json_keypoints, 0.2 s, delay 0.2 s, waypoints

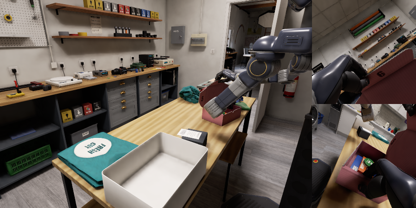R 449 -173 859, -19 19 -96, -9 97 21, 4, tips 16 35 124, 21 54 125, 4 55 125, -12 55 122, -28 57 109. L 467 -13 1085, 78 8 -62, -62 -5 -78, 0, tips 15 -40 124, 21 -52 125, 4 -53 125, -13 -52 122, -28 -52 110. Base. Camera -311 983 1336, 80 -50 -33, -53 -85 -1
{"right": {"points": [472.8, -195.8, 974.7, 450.5, -184.7, 856.7, 448.4, -160.9, 861.8], "thumb": [15.6, 35.2, 124.1], "index": [21.2, 54.3, 125.1], "middle": [4.4, 54.9, 124.5], "ring": [-12.4, 55.1, 121.8], "little": [-27.8, 56.6, 109.4]}, "left": {"points": [373.3, -22.2, 1159.9, 460.6, -13.3, 1077.4, 473.0, -12.2, 1093.1], "thumb": [15.4, -39.6, 124.0], "index": [21.1, -52.0, 125.3], "middle": [3.8, -52.6, 125.3], "ring": [-12.9, -52.1, 122.4], "little": [-27.9, -52.2, 109.6]}, "base": [0.0, 0.0, 0.000]}

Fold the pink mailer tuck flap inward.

{"right": {"points": [472.7, -196.3, 972.4, 450.1, -183.1, 854.9, 448.4, -163.6, 859.1], "thumb": [15.9, 56.2, 116.1], "index": [20.5, 41.7, 120.2], "middle": [4.3, 50.0, 122.4], "ring": [-12.2, 51.5, 120.6], "little": [-26.2, 53.4, 108.5]}, "left": {"points": [347.3, -25.2, 1086.4, 453.3, -14.3, 1030.4, 461.1, -13.6, 1048.8], "thumb": [18.4, -61.7, 115.1], "index": [20.1, -42.1, 121.3], "middle": [4.1, -49.1, 123.8], "ring": [-11.9, -46.6, 120.1], "little": [-27.8, -49.4, 108.7]}, "base": [0.0, -0.3, 0.000]}
